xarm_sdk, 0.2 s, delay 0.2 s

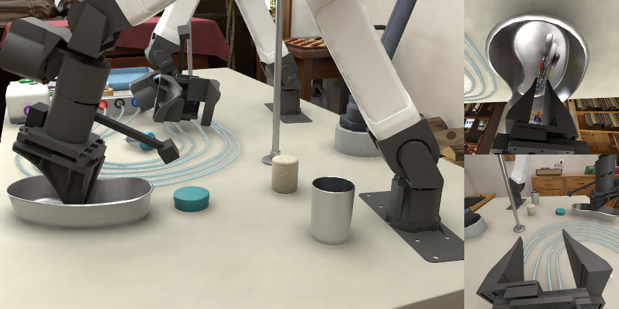R 297 -100 101, -17 97 -16, 96 20 18, 75. L 497 207 18, 37 -8 -93, 25 97 2, 18. Camera 401 846 303, -17 -93 -33, -98 18 0
right.set_servo_cartesian([296.5, -100.1, 100.9, 132.0, -75.8, 148.9])
right.set_gripper_position(850)
left.set_servo_cartesian([496.7, 206.6, 18.2, 179.0, 21.9, 165.0])
left.set_gripper_position(200)

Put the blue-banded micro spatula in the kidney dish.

right.set_servo_cartesian([296.8, -100.3, 100.9, 131.9, -75.8, 148.9])
left.set_servo_cartesian([488.5, 211.0, 21.3, 178.2, 19.4, 165.7])
